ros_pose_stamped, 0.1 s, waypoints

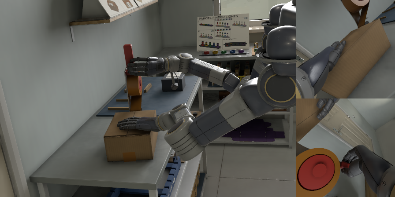R 672 -323 290, 100 7 5, -8 99 10, 17, tips 9 25 125, 21 54 123, 4 59 125, -11 62 120, -27 64 110. L 598 -164 51, 45 -10 -89, -87 19 -46, 30, tips 56 -104 74, 28 -144 95, 4 -154 101, -18 -145 97, -40 -123 85. Base. Camera 105 1021 668, 33 -88 -33, -94 -31 -11
right_pose: {position: {x: 0.6724, y: -0.3234, z: 0.2900}, orientation: {x: 0.011, y: 0.690, z: 0.064, w: 0.721}}
right_gripper: {position: 0.0167}
right_thumb: {thumb_x: 0.0092, thumb_y: 0.0249, thumb_z: 0.1247}
right_index: {index_x: 0.0211, index_y: 0.0539, index_z: 0.1228}
right_middle: {middle_x: 0.0040, middle_y: 0.0592, middle_z: 0.1246}
right_ring: {ring_x: -0.0113, ring_y: 0.0619, ring_z: 0.1199}
right_little: {little_x: -0.0272, little_y: 0.0636, little_z: 0.1102}
left_pose: {position: {x: 0.5978, y: -0.1641, z: 0.0508}, orientation: {x: -0.609, y: 0.757, z: -0.185, w: 0.145}}
left_gripper: {position: 0.0300}
left_thumb: {thumb_x: 0.0560, thumb_y: -0.1039, thumb_z: 0.0742}
left_index: {index_x: 0.0275, index_y: -0.1440, index_z: 0.0949}
left_middle: {middle_x: 0.0039, middle_y: -0.1539, middle_z: 0.1012}
left_ring: {ring_x: -0.0180, ring_y: -0.1453, ring_z: 0.0971}
left_little: {little_x: -0.0396, little_y: -0.1231, little_z: 0.0848}
base: {forward: 0.0000, left: 0.0000, turn_left: 0.000}

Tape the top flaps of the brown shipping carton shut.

right_pose: {position: {x: 0.6661, y: -0.3045, z: 0.2900}, orientation: {x: -0.006, y: 0.689, z: 0.049, w: 0.723}}
right_gripper: {position: 0.0008}
right_thumb: {thumb_x: 0.0273, thumb_y: 0.0709, thumb_z: 0.1028}
right_index: {index_x: 0.0203, index_y: 0.0453, index_z: 0.1188}
right_middle: {middle_x: 0.0040, middle_y: 0.0548, middle_z: 0.1223}
right_ring: {ring_x: -0.0114, ring_y: 0.0559, ring_z: 0.1179}
right_little: {little_x: -0.0323, little_y: 0.0571, little_z: 0.1091}
left_pose: {position: {x: 0.5965, y: -0.1624, z: 0.0392}, orientation: {x: -0.608, y: 0.761, z: -0.175, w: 0.143}}
left_gripper: {position: 0.0298}
left_thumb: {thumb_x: 0.0580, thumb_y: -0.1022, thumb_z: 0.0760}
left_index: {index_x: 0.0270, index_y: -0.1430, index_z: 0.0970}
left_middle: {middle_x: 0.0048, middle_y: -0.1493, middle_z: 0.1065}
left_ring: {ring_x: -0.0171, ring_y: -0.1422, ring_z: 0.1002}
left_little: {little_x: -0.0400, little_y: -0.1231, little_z: 0.0846}
base: {forward: -0.0005, left: -0.0006, turn_left: 0.000}
